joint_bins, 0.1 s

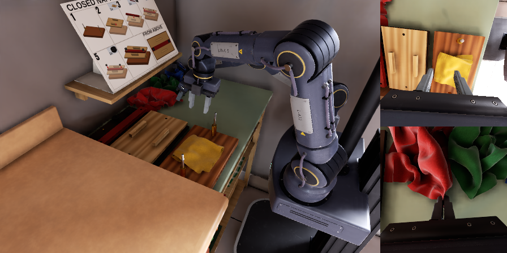R joints -37 71 -64 70 54 43 -28, 686 -144 30, 43 0 -90, 6 -100 3, 2. L joints -20 20 1 93 -20 69 -62, 461 120 197, 9 -5 -99, -100 -1 -9, 45. Torso joints 438. Base. Camera 161 797 680, 35 -71 -61, -89 -45 1

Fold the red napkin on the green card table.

125 121 129 139 125 127 118 11 128 128 128 128 128 128 128 105 128 128 128 128
